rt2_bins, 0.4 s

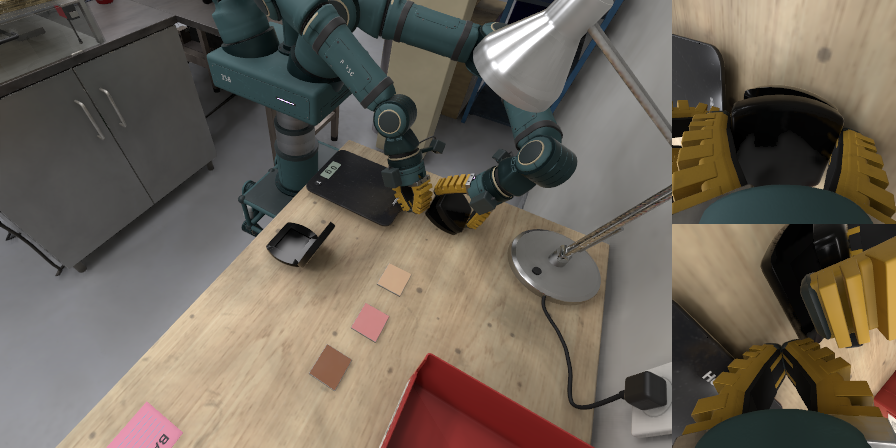R 309 534 32, 18 50 -85, 29 80 53, 0. L 267 606 39, 1 -51 -86, 0 86 -51, 72. Camera 810 615 560, -54 -30 -79, -52 85 3

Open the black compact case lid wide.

0 127 128 143 135 127 154 255 129 129 130 119 127 128 81
